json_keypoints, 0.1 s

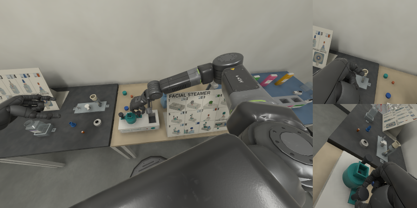R 410 -57 128, 0 -1 -100, 46 89 -1, 18, tips 15 24 124, 15 70 126, 6 44 71, -10 41 63, -21 39 57. L 404 238 369, 18 -69 -70, -97 -25 0, 54, tips 16 0 125, 15 -93 126, 6 -44 74, -10 -40 66, -22 -39 59. Base. Head -23 54. Camera 60 -27 689, 53 -23 -81, -39 -92 0
{"right": {"points": [410.2, -55.6, 248.1, 401.5, -73.5, 128.3, 418.8, -39.6, 128.0], "thumb": [15.4, 24.0, 124.1], "index": [15.2, 70.0, 125.6], "middle": [6.3, 44.2, 70.9], "ring": [-9.8, 40.6, 63.0], "little": [-21.3, 39.2, 57.0]}, "left": {"points": [383.0, 320.4, 453.4, 368.6, 228.4, 369.1, 440.0, 247.1, 369.0], "thumb": [15.5, 0.3, 124.6], "index": [15.2, -93.4, 125.6], "middle": [6.2, -43.7, 73.8], "ring": [-10.2, -40.1, 66.0], "little": [-21.8, -39.3, 59.1]}, "base": [0.0, 0.0, 0.000], "head": [-0.400, 0.948]}

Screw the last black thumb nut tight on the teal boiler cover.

{"right": {"points": [411.5, -55.7, 247.9, 407.3, -75.3, 128.0, 415.6, -38.0, 127.7], "thumb": [15.5, 24.1, 124.2], "index": [14.9, 69.9, 125.6], "middle": [6.3, 44.3, 72.7], "ring": [-9.9, 40.4, 64.3], "little": [-21.1, 39.2, 58.7]}, "left": {"points": [383.3, 320.8, 453.3, 368.6, 228.8, 369.1, 440.5, 247.5, 368.9], "thumb": [15.5, 0.5, 124.6], "index": [15.2, -93.2, 125.6], "middle": [6.2, -43.7, 74.0], "ring": [-10.2, -40.1, 65.5], "little": [-21.6, -39.3, 59.1]}, "base": [0.1, -0.2, 0.000], "head": [-0.400, 0.947]}
